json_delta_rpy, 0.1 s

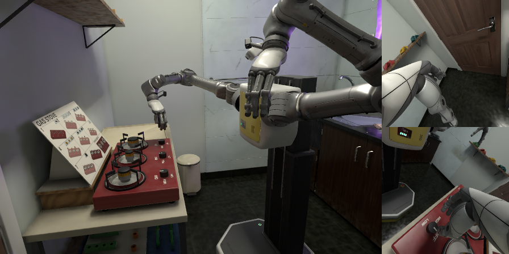R 532 -224 179, 0 0 -100, -21 98 0, 36, tips 14 24 134, 26 77 136, 7 76 135, -11 44 68. L 342 481 406, 0 0 -100, -71 -70 0, 104, tips 9 10 133, 25 -112 135, 6 -113 135, -11 -113 131. Base. Camera 645 1019 535, -21 -94 -28, -97 23 -4

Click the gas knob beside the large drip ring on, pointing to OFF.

{"right": {"position": {"x": -11.9, "y": 0.6, "z": 11.8}, "grip": 0.45}}
